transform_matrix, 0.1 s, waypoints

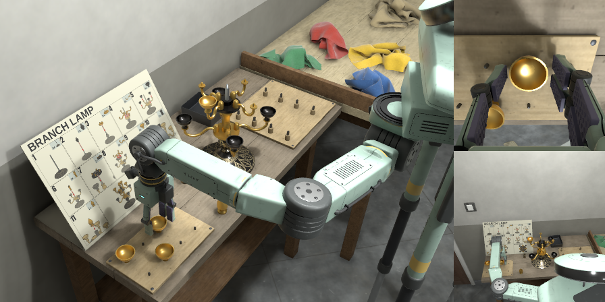R 758 227 36, 0 0 -100, -37 -93 0, 55. Base. Camera 405 1016 981, 17 -75 -64, -97 -24 2
matrix: 0.930 -0.367 -0.002 0.758 -0.367 -0.930 0.000 0.227 -0.002 0.001 -1.000 0.036; gripper: 0.055
base: 0.000 0.000 0.000

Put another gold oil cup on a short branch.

matrix: 0.930 -0.367 -0.002 0.758 -0.367 -0.930 0.000 0.227 -0.001 0.001 -1.000 0.037; gripper: 0.032
